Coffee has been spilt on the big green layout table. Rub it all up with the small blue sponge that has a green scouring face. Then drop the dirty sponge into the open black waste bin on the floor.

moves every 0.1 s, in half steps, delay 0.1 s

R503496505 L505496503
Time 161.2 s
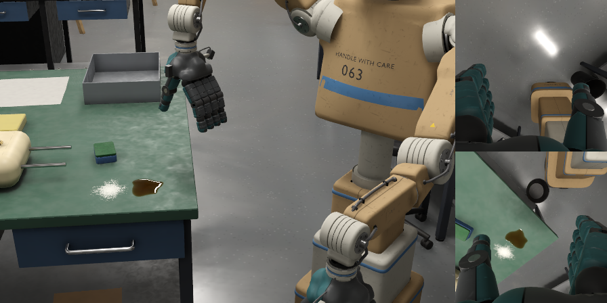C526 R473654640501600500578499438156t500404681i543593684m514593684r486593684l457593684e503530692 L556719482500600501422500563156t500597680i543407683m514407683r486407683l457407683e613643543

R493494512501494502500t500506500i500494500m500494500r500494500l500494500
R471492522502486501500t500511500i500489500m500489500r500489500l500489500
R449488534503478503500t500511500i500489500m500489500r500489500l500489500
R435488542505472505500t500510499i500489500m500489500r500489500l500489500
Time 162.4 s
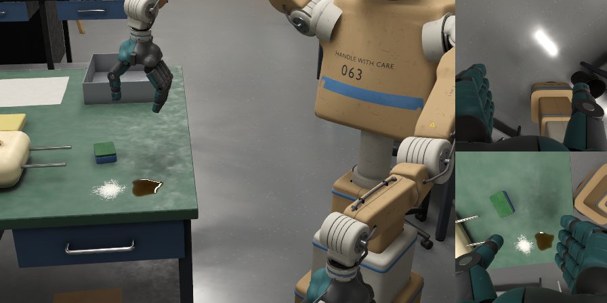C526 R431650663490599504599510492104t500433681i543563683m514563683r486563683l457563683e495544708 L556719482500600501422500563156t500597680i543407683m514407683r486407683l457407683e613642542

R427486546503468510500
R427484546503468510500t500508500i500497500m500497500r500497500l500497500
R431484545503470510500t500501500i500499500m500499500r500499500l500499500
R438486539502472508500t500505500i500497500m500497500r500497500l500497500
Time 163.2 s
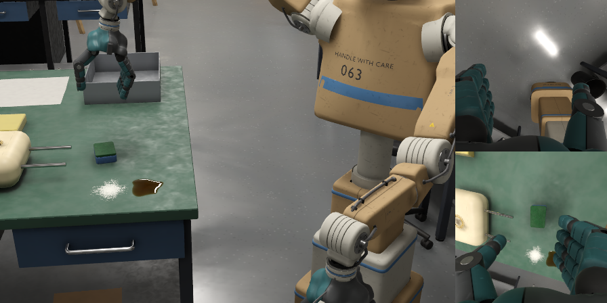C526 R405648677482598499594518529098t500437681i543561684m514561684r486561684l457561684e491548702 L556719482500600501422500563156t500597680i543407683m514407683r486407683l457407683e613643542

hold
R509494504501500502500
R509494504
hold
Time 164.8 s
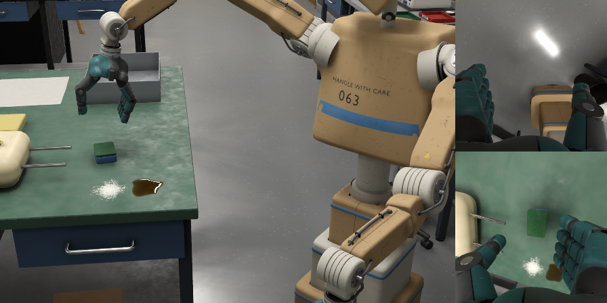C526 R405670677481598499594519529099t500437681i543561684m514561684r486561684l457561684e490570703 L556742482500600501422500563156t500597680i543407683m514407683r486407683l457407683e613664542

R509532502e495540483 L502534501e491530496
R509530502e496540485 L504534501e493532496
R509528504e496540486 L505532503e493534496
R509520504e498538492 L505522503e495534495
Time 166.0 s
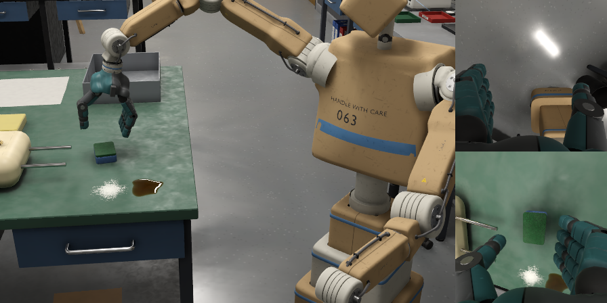C526 R404681677482598499594518529097t500437681i543560684m514560684r486560684l457560684e489582703 L556752482500600501422500563156t500597680i543407683m514407683r486407683l457407683e613678542

R495558497500500492500t500511500i500488500m500488500r500488500l500488500
R496564499501500496500t500511500i500488500m500488500r500488500l500488500
R502554501501500498500t500511500i500488500m500488500r500488500l500488500
R507540502500500500500t500512500i500488500m500488500r500488500l500488500
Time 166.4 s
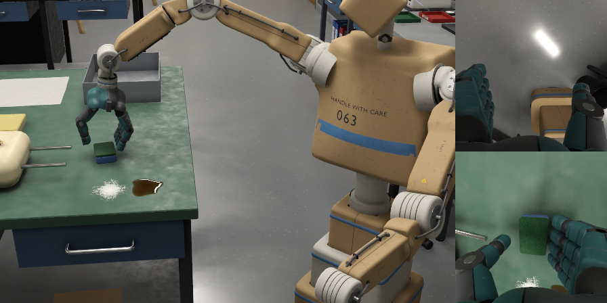C526 R402695677487599500595513528071t500448681i543545684m514545684r486545684l457545684e484588688 L556752482500600501422500563156t500597680i543407683m514407683r486407683l457407683e614678542

R506520500t500512500i500488500m500488500r500488500l500488500
R507504502t500512500i500488500m500488500r500488500l500488500
Rt500512500i500495500m500495500r500495500l500495500
Rt500512500i500494500m500494500r500494500l500494500
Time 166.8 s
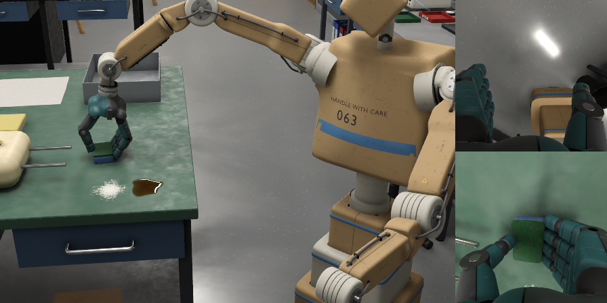C526 R403699677486599500595513528048t500459681i543533684m514533684r486533684l457533684e483590687 L556752482500600501422500563156t500597680i543407683m514407683r486407683l457407683e614678542

Rt500507498i500496499m500496499r500496499l500496499
Rt500517495i500490498m500490498r500490498l500490498
Rt500526491i500486497m500486497r500486497l500486497
R506496500t500523492i500489497m500489497r500489497l500489497
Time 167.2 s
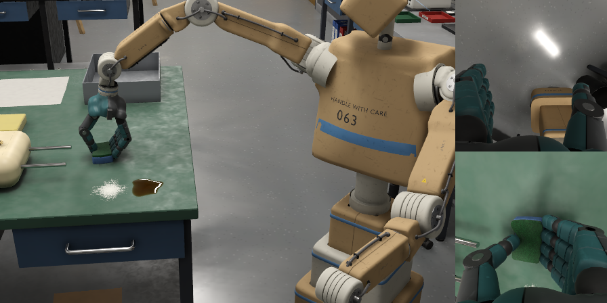C526 R403699677486599500595513528032t500469679i543526683m514526683r486526683l457526683e483590687 L556752482500600501422500563156t500597680i543407683m514407683r486407683l457407683e613678542

Rt500516495i500491498m500491498r500491498l500491498
Rt500507498i500495499m500495499r500495499l500495499
Rt500501501i500497500m500497500r500497500l500497500
Rt500499502i500499501m500499501r500499501l500499501
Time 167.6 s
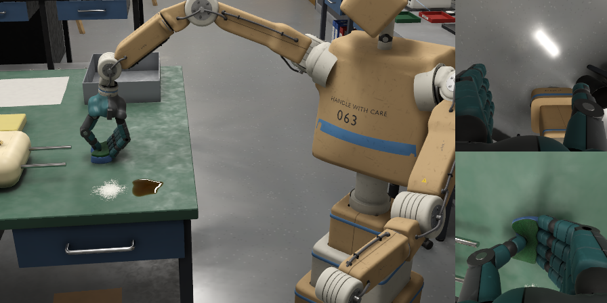C526 R403699677486599500595513528022t500475677i543522682m514523682r486523682l457522682e483590686 L556752482500600501422500563156t500597680i543407683m514407683r486407683l457407683e613678542

Rt500498502
Rt500499501i500499500m500499500r500499500l500499500
Rt500500501
Rt500501500
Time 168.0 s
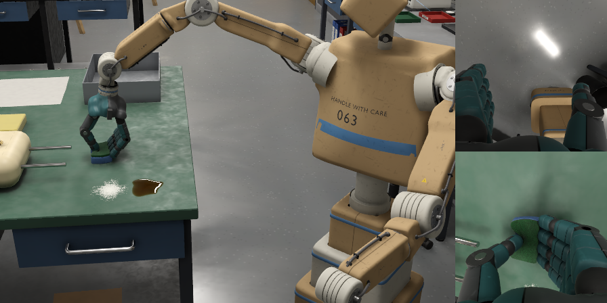C526 R403699677486599500595513528029t500469680i543524683m514524683r486524683l457524683e483590686 L556752482500600501422500563156t500597680i543407683m514407683r486407683l457407683e613678542

Rt500501500
hold
R507486502i500499500l500499500
R509470502t500502499m500499500r500499500
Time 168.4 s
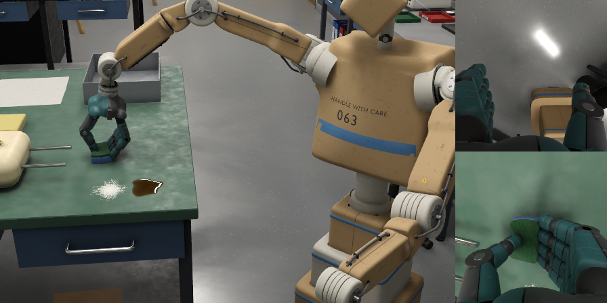C526 R403698677486599500595513528032t500466681i543524683m514524683r486524683l457524683e484589687 L556752482500600501422500563156t500597680i543407683m514407683r486407683l457407683e613678542

R515454500500496500500
R523440500500490500500
R527440501500488500500
R529452501500488500500
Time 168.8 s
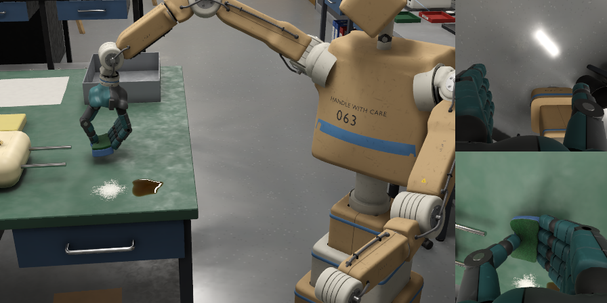C526 R405688676486599498593514534034t500465681i543525684m514525684r486525684l457525684e487584696 L556752482500600501422500563156t500597680i543407683m514407683r486407683l457407683e614678542

R523468500500492500500
hold
hold
hold
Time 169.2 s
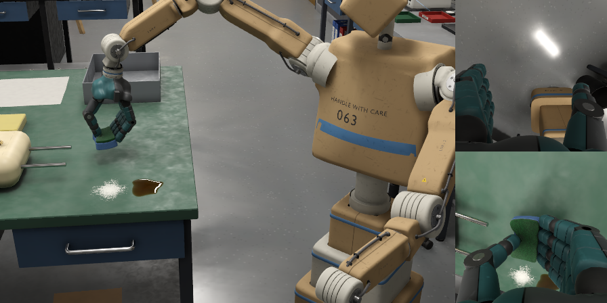C526 R407685676486599498592514537034t500465681i543525684m514525684r486525684l457525684e489582701 L556752482500600501422500563156t500597680i543407683m514407683r486407683l457407683e613678542

hold
hold
R527488509499488496500
R545486513497476490500
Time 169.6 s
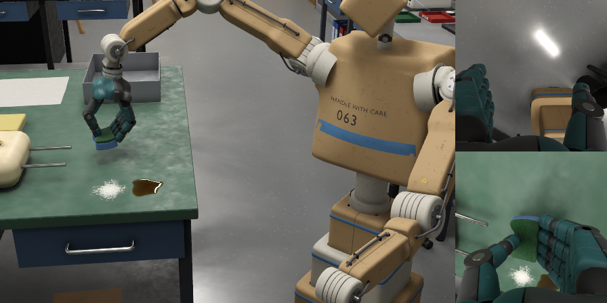C526 R409684676487599498590513541034t500465681i543525684m514525684r486525684l457525684e489583704 L556752482500600501422500563156t500597680i543407683m514407683r486407683l457407683e613678542

R553486513497470490500
R552490509497468490500
R551492505497468490500
R550494501497468490500
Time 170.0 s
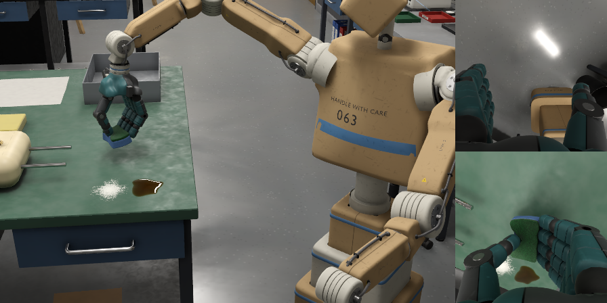C526 R418683677495600493579508561034t500465681i543525684m514525684r486525684l457525684e491588717 L556752482500600501422500563156t500597680i543407683m514407683r486407683l457407683e613678542

R548496500498468492500
R546498500497468495500
R544502495497470495500e498548540
R543504491497468497500e497538521
